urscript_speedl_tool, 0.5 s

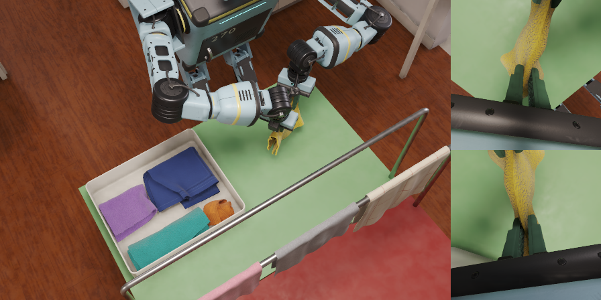R 112 1419 871, 8 98 19, 90 1 -44, 8. L 157 1420 959, -10 97 -20, -90 0 44, 9. Base. Camera 2372, -4 87 49, 100 4 0

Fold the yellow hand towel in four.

speedl(in_tool([-0.035, -0.063, -0.092, -0.11, 0.01, 0.53]), a=5) # right
rq_move(246) # right
speedl(in_tool([0.081, 0.007, -0.069, -0.12, 0.00, 0.53]), a=5) # left
rq_move(243) # left
set_base([0.000, 0.000, 0.000])
